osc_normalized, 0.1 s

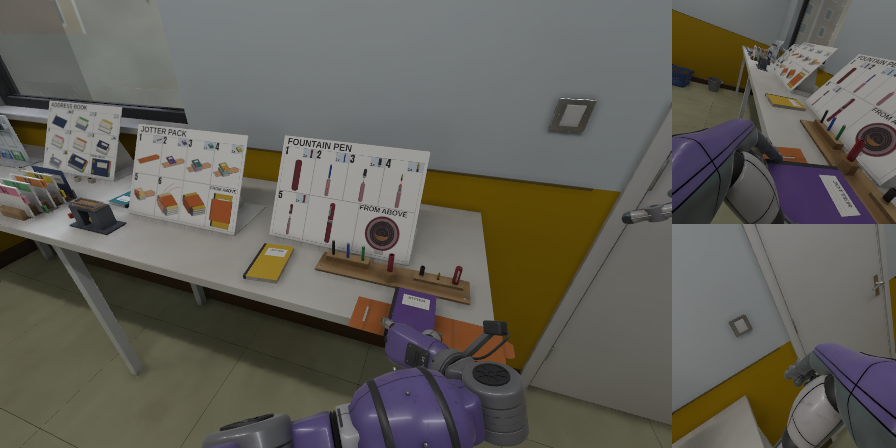R 599 -253 340, 58 58 -57, 71 -71 0, 96, tips 15 -12 123, 21 105 124, 4 106 126, -12 107 122. L 558 18 45, 80 2 -60, 2 -100 -2, 58, tips 13 2 125, 15 -97 126, 7 -45 62, -10 -43 56. Base. Head 19 33. Camera 146 29 530, 80 27 -54, 32 -95 0

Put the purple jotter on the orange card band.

[0.000, 0.000, 0.000, 0.000, 0.000, 0.000, -1.00, 0.000, 0.000, 0.000, 0.000, 0.000, 0.000, 0.000, 0.000, 0.000, 0.000, 0.000, 0.000, 0.005, 0.004, -0.039, 0.007, -0.018, 0.001, 0.12, 0.000, 0.000, 0.000, 0.000, 0.000, 0.000, 0.000, 0.000, 0.000, 0.000, 0.000, 0.000, 0.000, 0.000, 0.000, 0.000, 0.000]
